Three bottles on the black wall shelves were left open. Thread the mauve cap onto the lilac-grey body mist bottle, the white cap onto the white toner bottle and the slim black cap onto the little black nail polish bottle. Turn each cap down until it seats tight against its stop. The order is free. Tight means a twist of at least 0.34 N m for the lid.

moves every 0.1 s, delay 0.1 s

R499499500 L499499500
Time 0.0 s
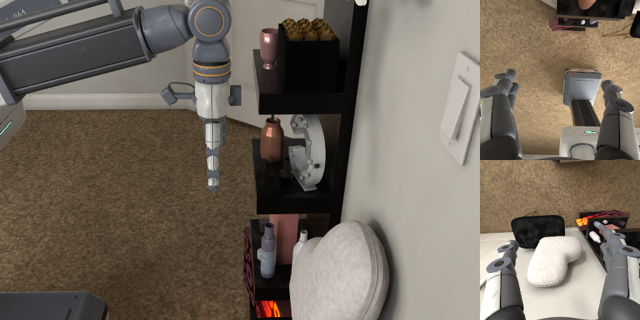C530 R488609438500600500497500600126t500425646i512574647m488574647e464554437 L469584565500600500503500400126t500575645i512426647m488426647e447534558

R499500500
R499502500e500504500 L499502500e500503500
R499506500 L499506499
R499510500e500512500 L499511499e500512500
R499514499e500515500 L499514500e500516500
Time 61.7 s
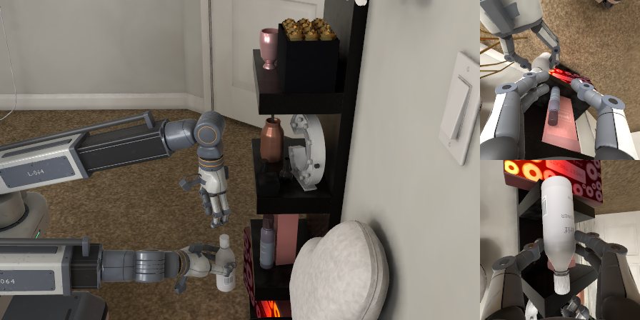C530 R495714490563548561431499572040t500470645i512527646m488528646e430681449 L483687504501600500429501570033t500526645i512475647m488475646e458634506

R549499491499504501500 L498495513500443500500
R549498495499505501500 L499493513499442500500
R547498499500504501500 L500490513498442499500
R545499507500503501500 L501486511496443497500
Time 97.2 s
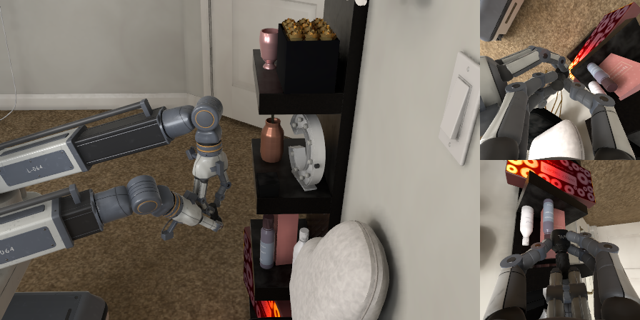C530 R482692502556566550434500575019t500481645i512517646m488518645e424655463 L483680503503600497579500561007t500512645i512489645m488486646e457627508

L500498499500523500500i500514493
L500498499501518500500
L500498499500510500500
hold
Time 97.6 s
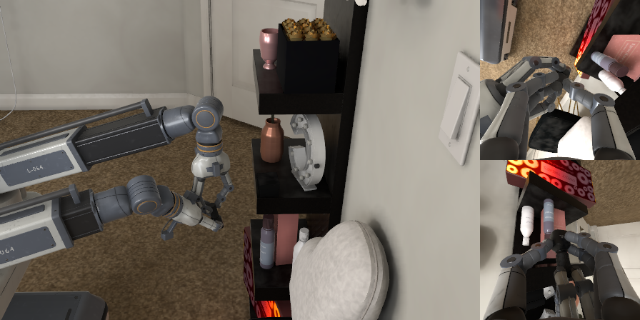C530 R482691501556566549434499576018t500482645i512515645m488518646e424655463 L483680503503600497593499537007t500511644i512489645m488485647e457627508

Lt500480490i500515493m500520491
hold
R499498500500500500500
hold
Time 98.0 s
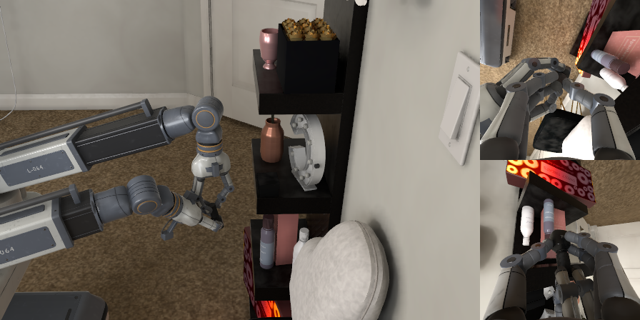C530 R482691501557566549435499576018t500482645i512515645m488518646e424655463 L483680503503600496593499537007t500511644i512489645m488485647e457627508

hold
R500499501
Rt500520492i500488495m500484494
Rt500508497i500495498m500493498
Rt500499500i500501500m500501500
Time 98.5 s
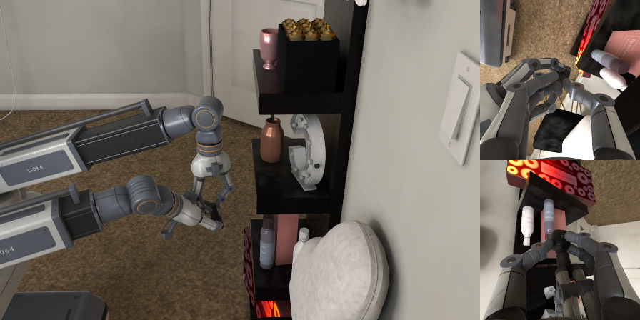C530 R482691501557566549435499576018t500482645i512515646m488519646e424655463 L483680503503600496593499537007t500511644i512489645m488485647e457627508

Rt500498500i500502500m500502500
Rt500497500i500504500m500503500
Rt500496500i500504500m500503500 Lm500521490
Rt500491500i500511500m500509500
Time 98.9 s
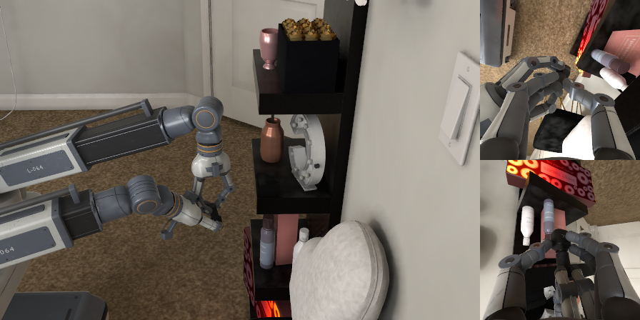C530 R482691501556566549435499576024t500478645i512518646m488522646e424655463 L483680503503600496593499536007t500511644i512490645m488485647e458627508

Rt500490500i500512501m500510500
Rt500493500i500511501m500507500 L499498500
Rt500497500i500505500m500502500 Li500512494
Ri500501500
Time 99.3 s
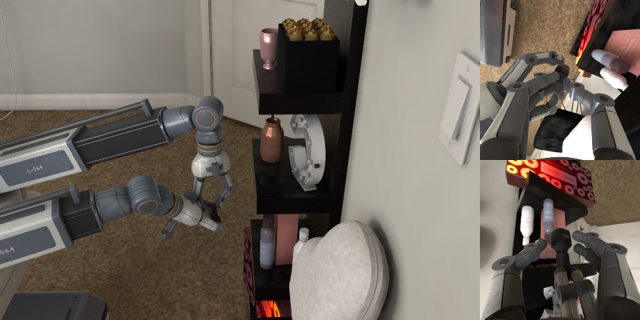C530 R482691501556566549435499576044t500469645i512529646m488531646e424655463 L483680503503600496593499536006t500512644i512491645m488485647e458627508

hold
hold
L500498500499495501500
L500498500498489503500
L501498500497484504500i500512495m500522489
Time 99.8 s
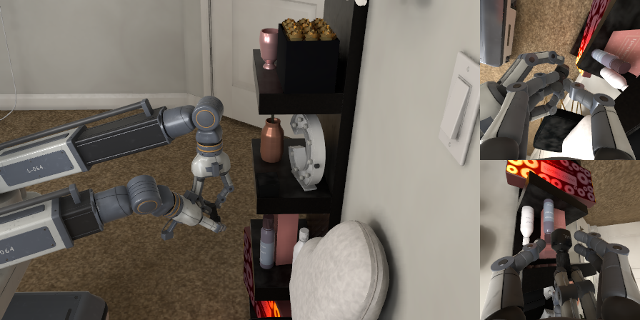C530 R482691501556566549435499576044t500469645i512529646m488530646e424655463 L483679503502600495592500540006t500512644i512491645m488485647e458627508

L501498500497482505500
L501498500497481505500
L501498500497481505500
L500498500496482505500
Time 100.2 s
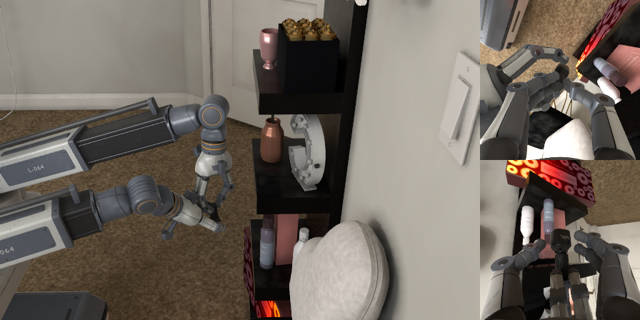C530 R482691501556566549435499576044t500469645i512529646m488530646e424655463 L484679503497600491578508561006t500512644i512491645m488485646e462627510

L500498500496484505500
L500499500498489503500
L500499500
hold
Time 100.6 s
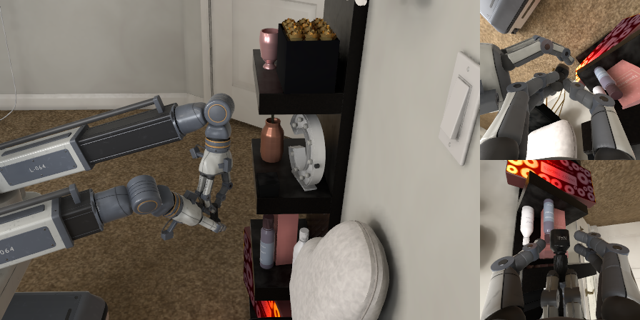C530 R482691501556566549435499576044t500469645i512529646m488530646e424655463 L484679503493599486565515575006t500512644i512491645m488485646e464627512

hold
Rt500504500i500496500m500496500
hold
Ri500496500m500496500
Rt500504500i500496500m500496500
Rt500504500i500496500m500496500
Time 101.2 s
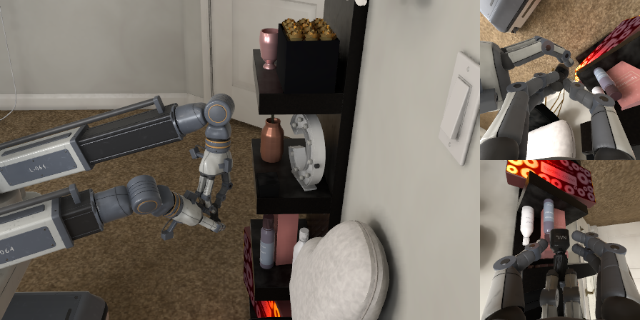C530 R482691501556566549435499576034t500474645i512525646m488525646e424655463 L484679503494599486565515575006t500512644i512491645m488485646e464627512

Ri500496500m500496500
Rt500504500i500496500m500496500
Rt500504500i500496500m500496500 Lt500480490i500511495m500523488
Rt500501500i500496500m500496500
Rt500498500i500501500m500496500
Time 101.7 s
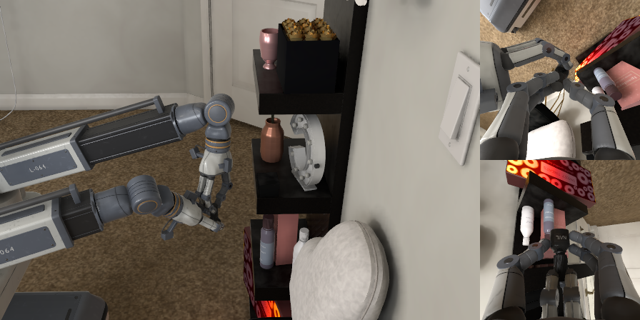C530 R482691501556566549435499576026t500477645i512521647m488519646e424655463 L484679503494599486565515575007t500512644i512491645m488485646e464627512

Rm500496500
Rm500496500
Rm500496500
Rt500502500i500499500m500499500
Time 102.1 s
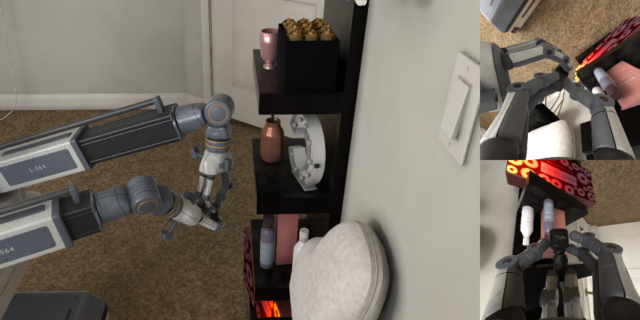C530 R482691501556566549435499576028t500475645i512522646m488517647e424655463 L484679503494599486565515575007t500512644i512491645m488485646e464627512

Rt500511497i500492498m500493498
Rt500514496i500490497m500491497
Rt500511497i500492498m500492497
Rt500513496i500490497m500489496
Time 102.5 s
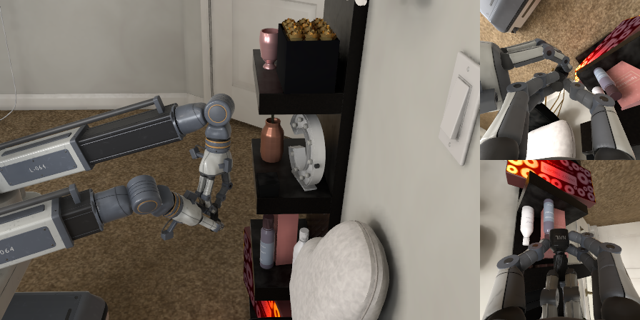C530 R482691501556566549435499576023t500477645i512520646m488516646e424655463 L484679503494599486565515575007t500512644i512491645m488486646e464627512

Rt500515495i500488497m500487495
Rt500517494i500488496m500486495
Ri500488496m500486495
Ri500488496 Lt500482492i500509497m500519491
Rt500518494i500487496 Lt500492497i500504499m500508497
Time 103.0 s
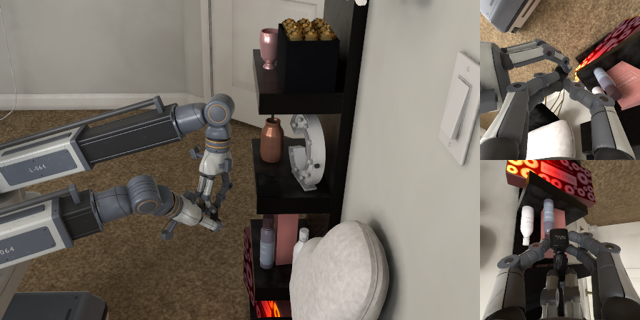C530 R482691501556566549435499576022t500478645i512519646m488515646e424655463 L484679503494599486565515575007t500512645i512491645m488486646e464627512

Lt500501500i500499500m500499500
Rt500519492m500485494 Lt500502500i500498500m500498500
Ri500486495 Lt500503500i500497500m500497500
Rt500520492 Lt500503500i500496500m500497500
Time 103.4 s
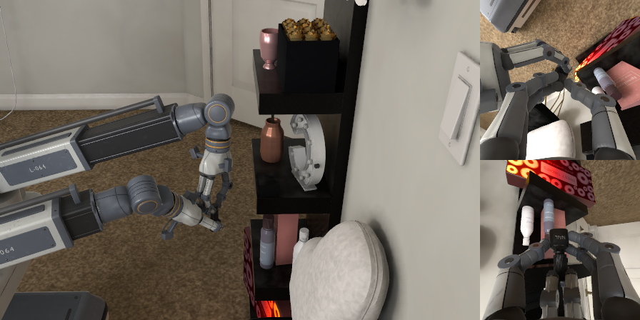C530 R482691501556566549435499576022t500478645i512519646m488515646e424655463 L484679503494599486565515575012t500515645i512489645m488483646e464627512

Rt500521491i500485494m500483493 Lt500508500i500490501m500493500
Rt500522491i500484494m500482493 Li500488501m500495500
Rt500523490m500482492 Li500491501m500497500
Ri500483493m500481492 Li500496500
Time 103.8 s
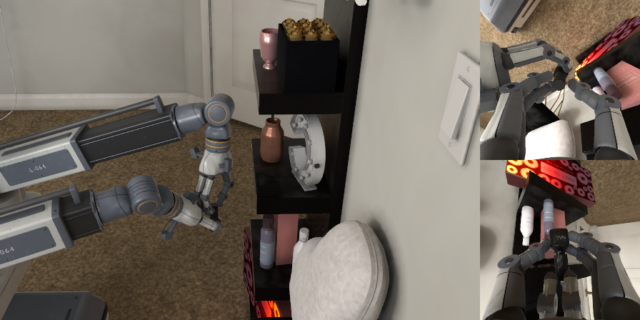C530 R482691501556566549435499576021t500478645i512519646m488515646e424655463 L484679503494599486565515575027t500522645i512478646m488478646e464627512

L499498500i500499500
Rt500524490i500482493 L499491500t500501500
L499482502500499500500
L495480515500495500500
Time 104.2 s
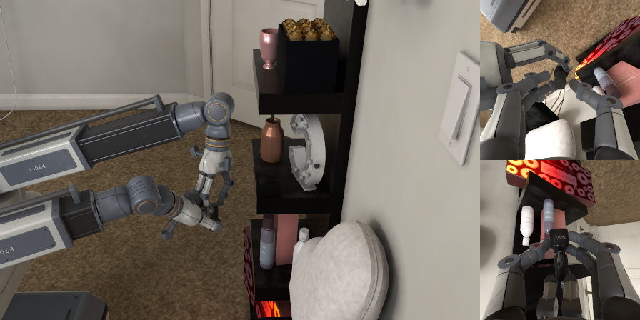C530 R482691501556566549435499576021t500478645i512519646m488515646e424655463 L484676503494599486565515575029t500523645i512477646m488478646e464624513

L490486532500489500500t500503500i500497500m500497500
L487493546500484500500t500512500i500489500m500488500
L485497551500482500500t500520500i500481500m500480500
L484499553500482500500i500482500
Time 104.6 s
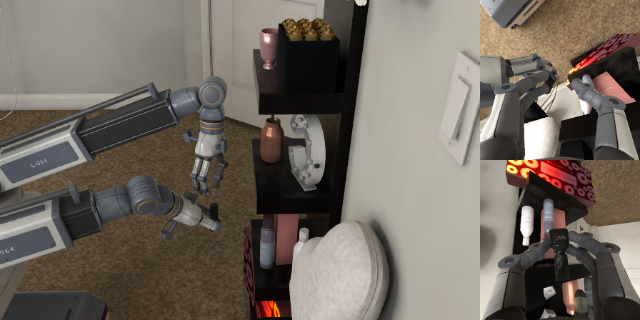C530 R482691501556566549435499576021t500478645i512519646m488515646e424655463 L480673519496599485549515586047t500533645i512469646m488469647e458622526

L484500553500482500500t500511500i500488500
L485500550500482500500m500495500
L487499547500484500500
L489499537501487500500
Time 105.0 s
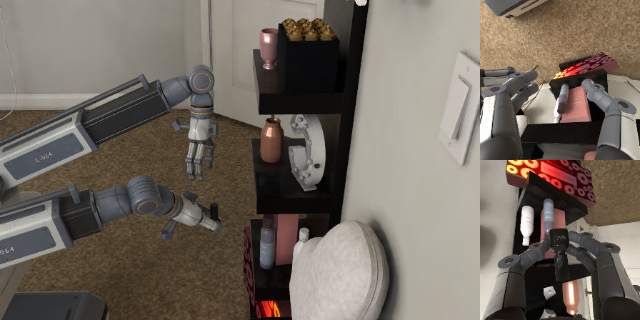C530 R482691501556566549435499576021t500478645i512519646m488515646e424655463 L474673539500599484527516595069t500544645i512458646m488458647e450623544

L492499527501491501500
L495499514501495501500
hold
hold
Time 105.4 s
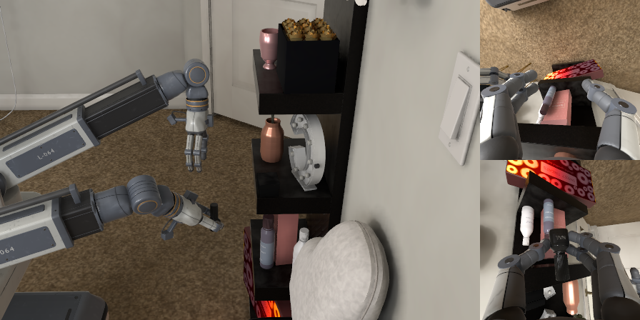C530 R482691501556566549435499576021t500478645i512519646m488515646e424655463 L471673546501599485518515597069t500544645i512457646m488458647e448623550

hold
hold
R502490498
R505479495500501499500t500520492i500485495m500484494
R509466492501503499500t500517494i500488496m500486495
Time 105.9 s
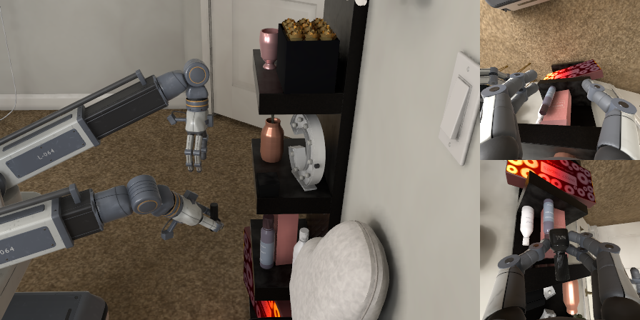C530 R483689501556566549435499576021t500478645i512519646m488515646e425652463 L472673546501599485519515597069t500544645i512457646m488458647e448623549

R511458489502504499500t500515494i500489496m500488495
R513452487502504499500t500513496i500490497m500488496
R514451487502504500500t500512496i500491497m500489496
R515452489502504500500m500490496
